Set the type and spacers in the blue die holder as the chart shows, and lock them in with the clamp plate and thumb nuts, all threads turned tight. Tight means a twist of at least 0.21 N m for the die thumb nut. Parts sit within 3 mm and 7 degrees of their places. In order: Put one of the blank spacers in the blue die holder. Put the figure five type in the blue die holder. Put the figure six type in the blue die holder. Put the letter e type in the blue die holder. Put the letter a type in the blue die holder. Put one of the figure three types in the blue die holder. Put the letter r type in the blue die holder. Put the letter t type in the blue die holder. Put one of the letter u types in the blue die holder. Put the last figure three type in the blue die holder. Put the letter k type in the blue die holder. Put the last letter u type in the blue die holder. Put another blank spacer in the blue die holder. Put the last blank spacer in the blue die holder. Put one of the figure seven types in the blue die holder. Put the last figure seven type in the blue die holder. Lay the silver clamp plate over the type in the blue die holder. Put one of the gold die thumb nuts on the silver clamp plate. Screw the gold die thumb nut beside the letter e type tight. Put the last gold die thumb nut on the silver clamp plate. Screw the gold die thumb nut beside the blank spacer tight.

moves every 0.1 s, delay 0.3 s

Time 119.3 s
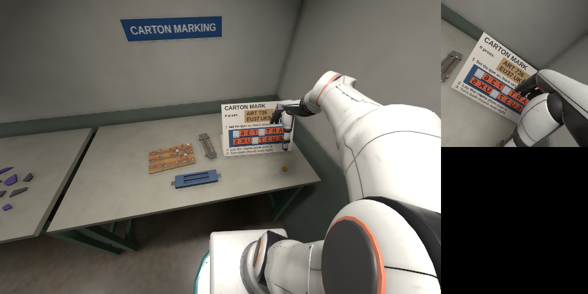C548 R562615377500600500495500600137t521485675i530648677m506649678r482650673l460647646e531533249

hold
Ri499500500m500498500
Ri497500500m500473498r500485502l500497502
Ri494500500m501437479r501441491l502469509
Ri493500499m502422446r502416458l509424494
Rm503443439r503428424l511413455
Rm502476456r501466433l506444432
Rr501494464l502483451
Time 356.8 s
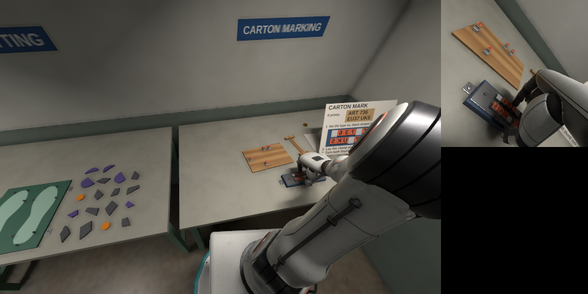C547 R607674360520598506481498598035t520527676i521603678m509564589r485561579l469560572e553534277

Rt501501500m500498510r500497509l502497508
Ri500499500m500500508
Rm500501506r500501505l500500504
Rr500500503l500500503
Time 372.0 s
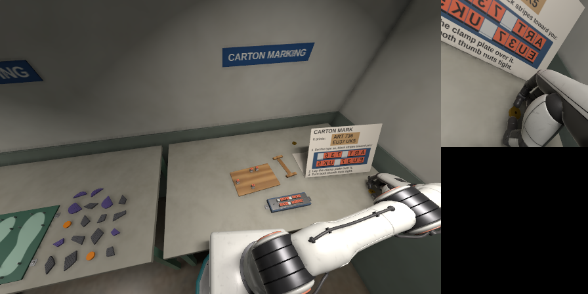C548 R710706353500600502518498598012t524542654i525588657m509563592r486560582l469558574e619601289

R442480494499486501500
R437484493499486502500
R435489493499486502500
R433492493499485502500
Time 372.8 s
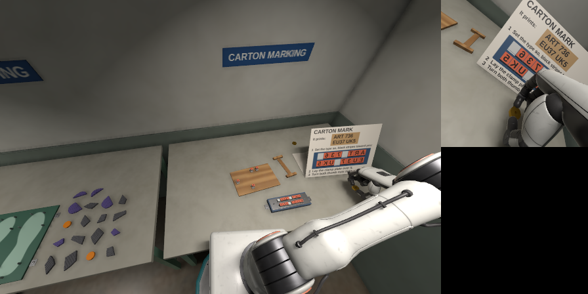C548 R670688349502600502485498599012t524543654i525588657m509563592r486560582l469558574e600563286

R434503493499485502500
R434505494499485502500
R440508494499486502500
R447511494499487503500
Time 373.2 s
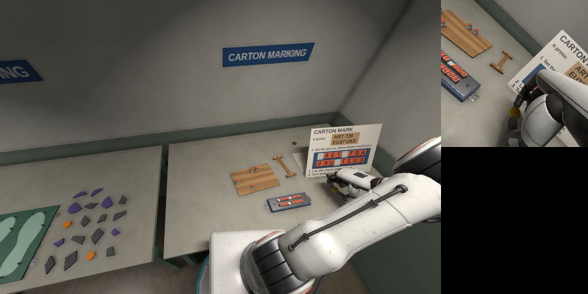C547 R642687345502600503466498594012t525542654i525587656m509563592r486560582l469558574e589552284

R464513496499490502500
R482513498500494502500
R493509500
hold
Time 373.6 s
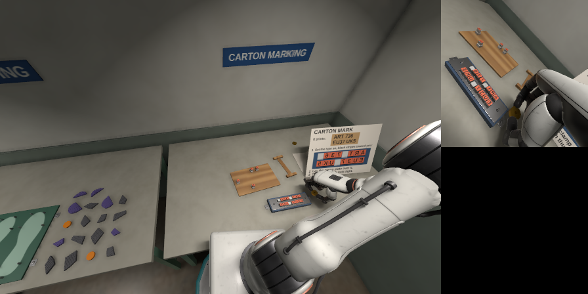C547 R616690342501600502447499585012t525542654i525587656m509563592r485560582l469558574e580546285

hold
R500499499
hold
hold
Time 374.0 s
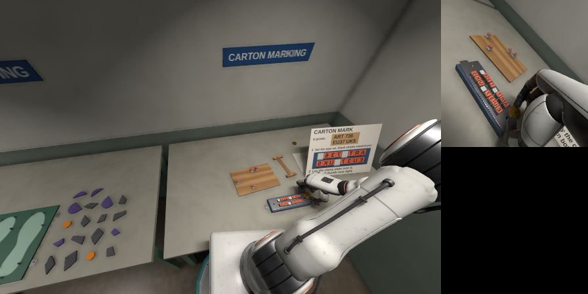C548 R611695342499600502442498582012t525542654i525587656m509563592r485560582l469558574e581547287

hold
R500500500
hold
hold
hold
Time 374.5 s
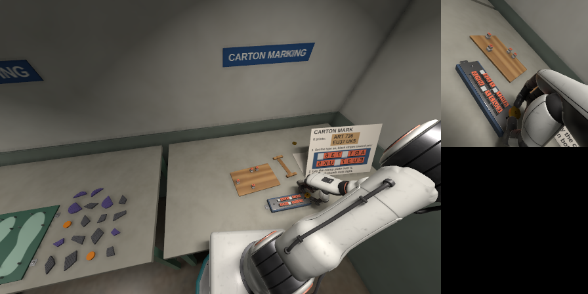C548 R611694342499600502443498582012t525542654i525587656m509563592r485560582l469558574e582548287

R499500499500500499500
R498501497
R498503497500500499500
R499504498500500499500
R499505499
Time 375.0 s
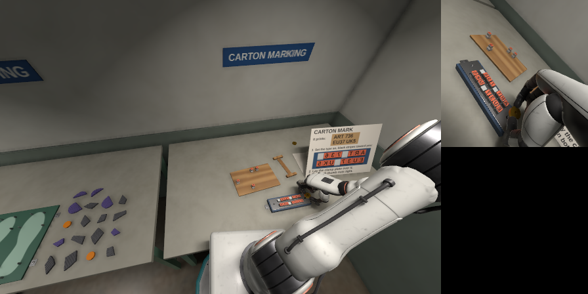C548 R611695341499600502442498582012t525542654i525587656m509563592r485560582l469558574e582548287

R499505500
R500504501
R500504501
R499504501
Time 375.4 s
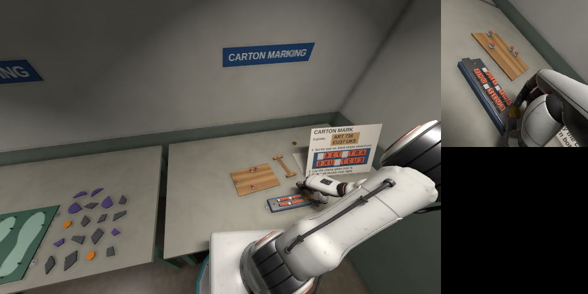C548 R611697341500600502442499582012t525542654i525587656m509563592r485560582l469558574e582548287

R499504500
R500503499
R500503499
R499503499
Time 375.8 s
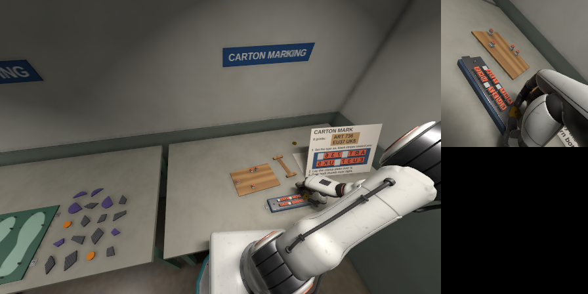C548 R611699341500600502442499582012t525542654i525587656m509563592r485560582l469558574e584549288

R499503499
R499502499
R499498499
hold
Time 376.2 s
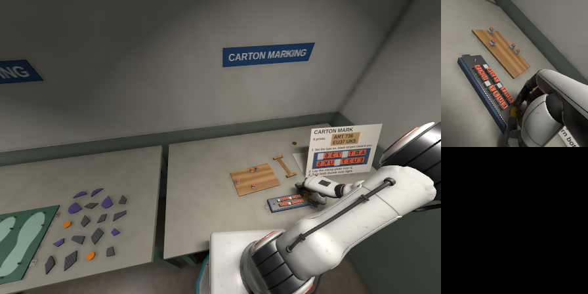C548 R611701341500600502442499582012t525543654i525588656m509563592r485560582l469558574e585550288

hold
hold
hold
hold
R499500499501502500500
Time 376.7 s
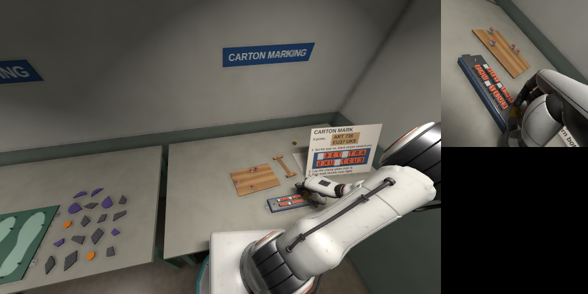C548 R611701341500600501442499582012t525543654i525588656m509563592r485560582l469558574e585550288

R499500499501508500500
R499500499501514500500
R499500499500518500500
R500500499500518499500
R500500499501518499500
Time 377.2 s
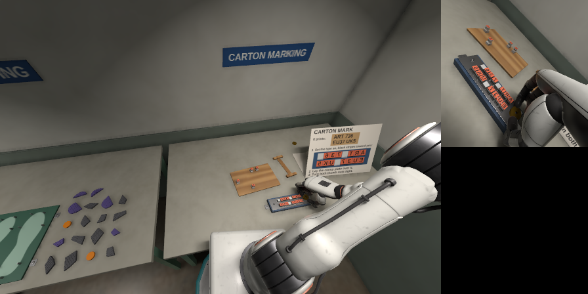C548 R611701341500600502449498586012t524543654i525588656m509563592r485560582l469558574e584550288

R500499499501519499500
R500499499500519499500
R500500499500519500500
R500500499501519500500
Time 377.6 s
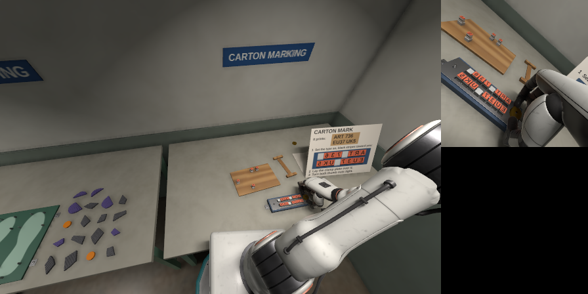C548 R612701341501600502475498597012t524543654i525588656m509563592r485560582l469558574e581547286

R500499499501519499500
R500499499500519499500
R500500499500516499500
R500500499500508499500
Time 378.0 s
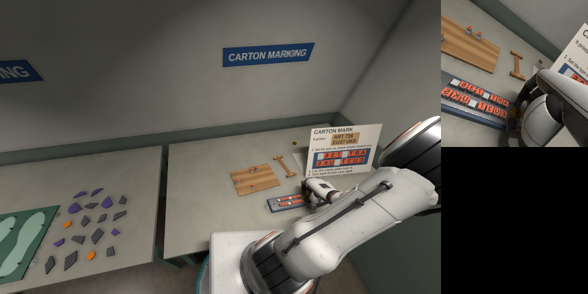C548 R612701341500600502504498600012t525543654i525588656m509563592r485560582l469558574e577544285

R500500499500503499500
hold
hold
hold
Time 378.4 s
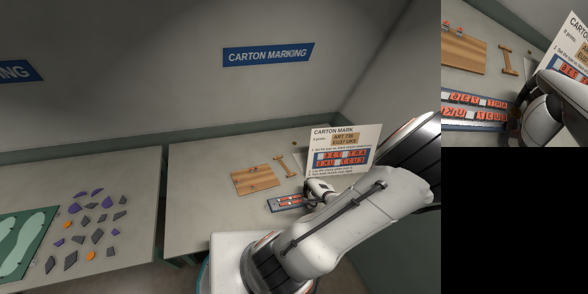C548 R612701341501600502522498597012t525543654i525588656m509563592r485560582l469558574e574543285

Rt500502500
Rt500501500i500499499
Rt500499500i500501500
Rt500498500i500501500
R500500499t500498500i500502500
Rt500497500i500502500
Rt499495500i499506500m500500502r500499502l500499502
Rt500496500i499507500m500499507r500500505l500500504
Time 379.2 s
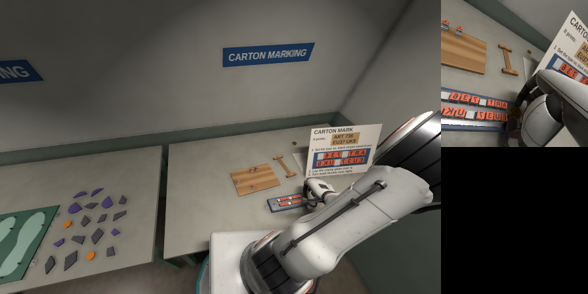C548 R612701341502600502522498597014t525542654i525589656m509563592r485560582l469558574e574542285

Ri499505500m500500509r500499506l500499505
Rt500500501i500501500m500500509r500499503l500500505
R499498500500499500500t500499501i500501500m500500507r500500503l500499503
R499495500500494500500t499496500i500503500r500500503l501500502
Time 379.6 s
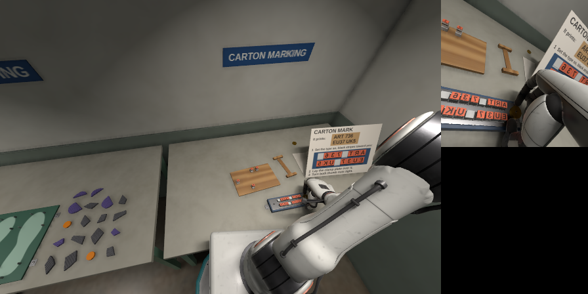C547 R612701341502600502523498597021t524537654i524595656m509563594r485559584l469558576e574542285

R500492499500489500500t499496500r500500503l501500502
R499492497500487500500r500500503l501500502
R498493495500487501500r500500503
R498494493500486501500r500499502l500499501
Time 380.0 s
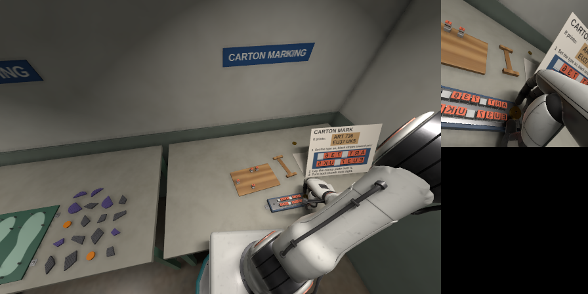C548 R612700341502600502516498599025t524535655i524599656m509562605r486559589l469557581e573542284

R498495493499486501500r500499502l501499501
R498495493499486501500
R498496494500487501500r500499501l501499501
R496505499500492501500
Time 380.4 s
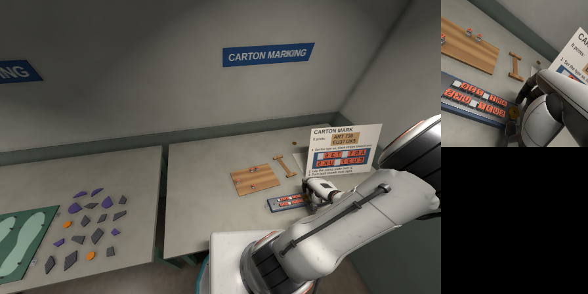C547 R611697339502600502498498600028t523532655i524600656m509562605r486558592l469557583e574542282

R494514503
R499513500
R506505495
R511500496
